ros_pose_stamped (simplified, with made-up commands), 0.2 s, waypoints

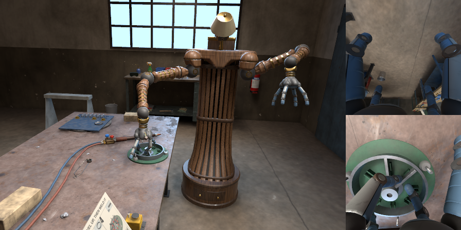R 767 -490 802, 0 0 -100, -32 -95 0, 15, tips 0 -17 179, 142 0 161, 0 17 179, -144 0 160. L 549 480 1163, 32 4 -95, -75 62 -23, 195, tips 0 110 179, 110 0 179, 0 -110 179, -110 0 179. Base. Camera 2243 -38 1571, -94 -16 -31, -17 98 3
right_pose: {position: {x: 0.7672, y: -0.4899, z: 0.8022}, orientation: {x: 0.987, y: -0.161, z: 0.002, w: 0.001}}
right_gripper: {position: 0.0150}
right_thumb: {thumb_x: 0.0000, thumb_y: -0.0171, thumb_z: 0.1788}
right_index: {index_x: 0.1417, index_y: 0.0000, index_z: 0.1611}
right_middle: {middle_x: 0.0000, middle_y: 0.0174, middle_z: 0.1788}
right_ring: {ring_x: -0.1437, ring_y: -0.0002, ring_z: 0.1596}
left_pose: {position: {x: 0.5494, y: 0.4796, z: 1.1629}, orientation: {x: -0.436, y: 0.885, z: -0.053, w: 0.156}}
left_gripper: {position: 0.1954}
left_thumb: {thumb_x: 0.0000, thumb_y: 0.1097, thumb_z: 0.1788}
left_index: {index_x: 0.1098, index_y: 0.0000, index_z: 0.1788}
left_middle: {middle_x: 0.0000, middle_y: -0.1098, middle_z: 0.1788}
left_ring: {ring_x: -0.1098, ring_y: 0.0000, ring_z: 0.1788}
base: {forward: 0.0000, left: 0.0000, turn_left: 0.000}

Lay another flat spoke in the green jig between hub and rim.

right_pose: {position: {x: 0.7671, y: -0.4904, z: 0.8468}, orientation: {x: 0.987, y: -0.161, z: -0.001, w: 0.001}}
right_gripper: {position: 0.0147}
right_thumb: {thumb_x: 0.0000, thumb_y: -0.0169, thumb_z: 0.1787}
right_index: {index_x: 0.1442, index_y: 0.0000, index_z: 0.1585}
right_middle: {middle_x: 0.0000, middle_y: 0.0173, middle_z: 0.1788}
right_ring: {ring_x: -0.1473, ring_y: -0.0003, ring_z: 0.1565}
left_pose: {position: {x: 0.5494, y: 0.4796, z: 1.1629}, orientation: {x: -0.436, y: 0.885, z: -0.053, w: 0.155}}
base: {forward: 0.0001, left: 0.0000, turn_left: 0.000}
